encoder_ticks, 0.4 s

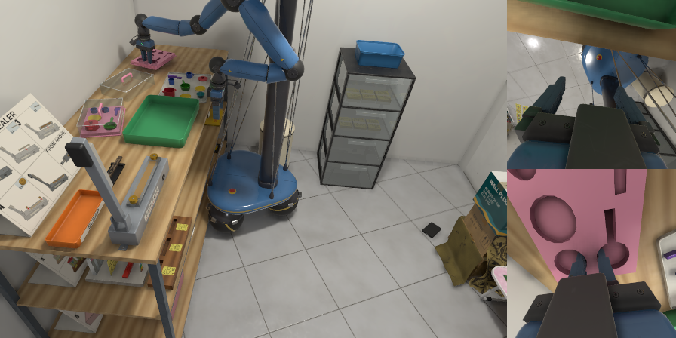R joints 4 37 57 0 -94 100, 648 -260 51, 1 0 -100, -97 25 -1, 25. L joints 0 -49 143 0 -94 0, 149 216 51, 0 0 -100, 0 -100 0, 94. Torso joints 691. Base. Camera -105 1597 890, 4 -76 -65, -99 -10 6
2098,2472,2695,2047,981,3189,25,2048,1489,3677,2048,978,2048,94,691,0,0,2048

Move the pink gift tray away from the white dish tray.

2060,2426,2774,2047,944,3227,0,2046,1489,3676,2048,979,2050,94,691,0,0,2048
